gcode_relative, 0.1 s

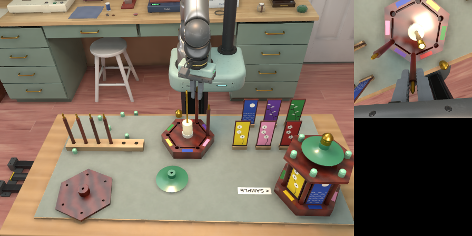R 377 11 181, 0 0 -100, -34 -94 0, 11. Camera 1188 8 820, -74 -6 -67, -5 100 -4

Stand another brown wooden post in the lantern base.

G91 G1 X-2.2 Y0.5 Z-3.0 A0.0 B0.0 C0.0 S0.0
